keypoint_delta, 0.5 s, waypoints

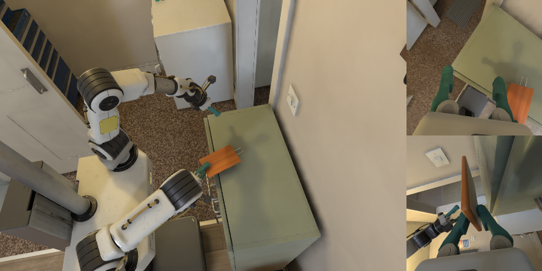R -95 912 457, 65 -1 76, 1 100 0, 9. L -61 805 674, 42 87 26, 47 3 -88, 72. Camera 950, -10 83 55, 99 12 0

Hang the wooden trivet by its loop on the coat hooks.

R581347463506477488512459490 L499500500
